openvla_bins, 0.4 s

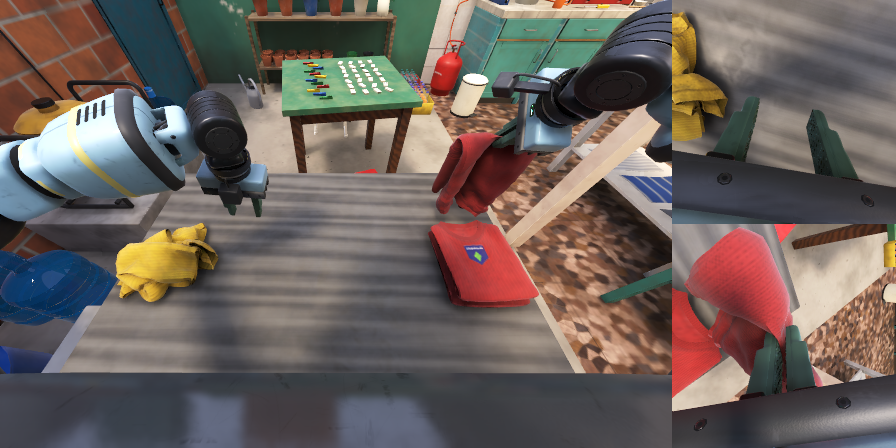R 324 -166 438, 7 1 100, 10 -99 0, 6. L -202 -32 499, -14 53 83, 99 7 12, 45. Base. Head 0 52. Camera 506, 0 -61 -79

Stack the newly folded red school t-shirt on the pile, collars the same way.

128 149 138 131 140 141 11 128 128 128 128 128 128 104 128 128 128 128 128
